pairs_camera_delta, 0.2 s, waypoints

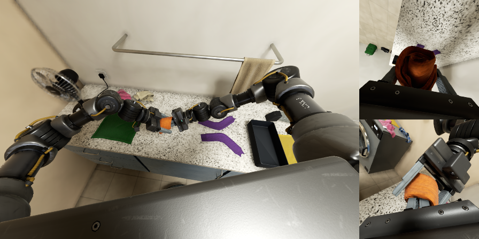R -86 33 618, -92 33 19, -38 -84 -39, 4. L -60 27 628, 70 31 65, -17 -81 57, 77. Base. Head -10 55. Camera 1038, 0 -57 -82

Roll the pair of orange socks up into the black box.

R: position x=+0 y=+0 z=+0 rotation rx=+0.1 ry=+0.0 rz=+0.0 grip=-3 | L: position x=+0 y=+0 z=-1 rotation rx=+0.1 ry=+0.0 rz=+0.0 grip=-1 | base forward=+0 left=+0 turn_left=+0.0
